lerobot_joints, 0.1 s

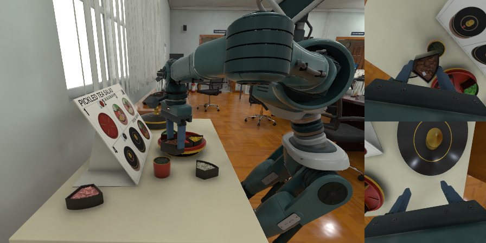R joints 110 38 -118 81 -71 78 19, 538 -244 142, -1 1 -100, 31 -95 -1, 76. L joints 106 58 -109 117 -85 82 -79, 403 245 124, 0 1 -100, 69 -72 -1, 57. Torso joints 337. Base. Camera 267 783 359, 20 -94 -29, -98 -21 1
{"right_j1.pos": 109.7, "right_j2.pos": 38.1, "right_j3.pos": -118.3, "right_j4.pos": 80.6, "right_j5.pos": -71.1, "right_j6.pos": 77.7, "right_j7.pos": 18.6, "right_grip.pos": 69, "left_j1.pos": 105.9, "left_j2.pos": 58.0, "left_j3.pos": -109.0, "left_j4.pos": 116.9, "left_j5.pos": -85.1, "left_j6.pos": 81.9, "left_j7.pos": -79.2, "left_grip.pos": 52, "t1.pos": 337.3, "forward.pos": 0.0, "left.pos": 0.0, "turn_left.pos": 0.0}

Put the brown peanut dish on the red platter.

{"right_j1.pos": 109.7, "right_j2.pos": 38.1, "right_j3.pos": -118.3, "right_j4.pos": 80.6, "right_j5.pos": -71.1, "right_j6.pos": 77.7, "right_j7.pos": 18.5, "right_grip.pos": 69, "left_j1.pos": 104.0, "left_j2.pos": 46.5, "left_j3.pos": -105.7, "left_j4.pos": 113.4, "left_j5.pos": -83.1, "left_j6.pos": 81.3, "left_j7.pos": -79.8, "left_grip.pos": 43, "t1.pos": 337.3, "forward.pos": -0.2, "left.pos": 0.1, "turn_left.pos": 0.0}
